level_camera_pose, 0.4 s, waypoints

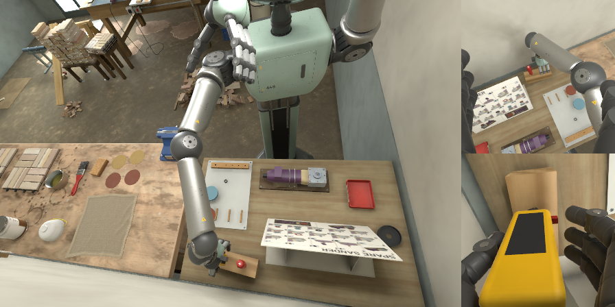R -240 941 80, 0 100 1, 28 -1 96, 58, tips 0 -41 144, 23 35 146, 0 35 146, -23 35 146. L -97 313 385, -35 61 -71, -83 15 53, 126, tips 0 76 145, 23 -74 147, 0 -74 147, -23 -74 147. Base. Camera 1087, -18 85 49, 98 21 0
R440735270500600501528499596058t500500500i500500500m500500500r500500500 L476578346465561429417515553126t500500500i500500500m500500500r500500500 B500500500

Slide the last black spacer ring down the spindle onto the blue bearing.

R440733270500600501528498596059t500502501i500502500m500502500r500503501
